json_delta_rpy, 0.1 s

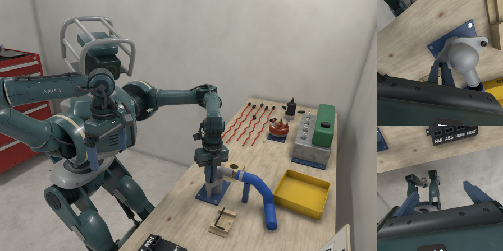R 270 -265 1060, 0 0 -100, 0 -100 0, 110. L 480 4 872, 1 -1 -100, 69 72 0, 9. Base. Camera 735 -789 1480, -36 83 -43, 91 41 3

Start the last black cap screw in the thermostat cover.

{"left": {"rotation": {"roll": 0.0, "pitch": -0.1, "yaw": -0.3}, "grip": 0.00}}
